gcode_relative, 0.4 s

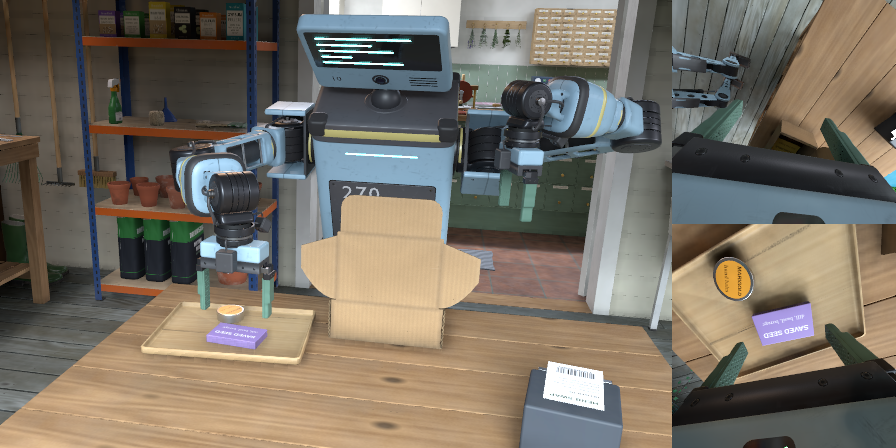R 633 -204 70, 1 0 -100, 10 99 0, 109. L 392 288 230, -1 0 -100, 97 26 -2, 110. Camera 1634 141 513, -95 -16 -26, -17 98 3

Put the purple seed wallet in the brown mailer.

T1 G91 G1 X0.3 Y-0.2 Z-38.8
